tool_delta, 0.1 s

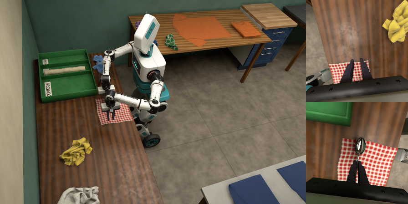R -196 1544 1334, 0 100 0, 95 0 33, 7. L -135 1468 1105, 0 100 0, -95 0 -32, 24. Base. Camera 1606, 9 74 66, 99 -12 0

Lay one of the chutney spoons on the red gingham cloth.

R508497500500500502493 L492507500500500502500 B500500514
